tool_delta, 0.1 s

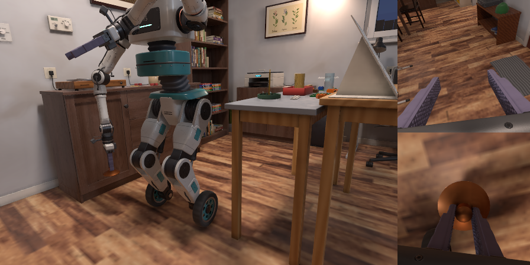R -575 551 1368, 0 100 0, -49 0 87, 29. L -446 -88 861, -68 47 -56, -63 0 77, 86. Base. Camera 872, -1 24 97, 100 3 0

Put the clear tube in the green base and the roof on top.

R500500500500500500491 L500501498500500500500 B471500501
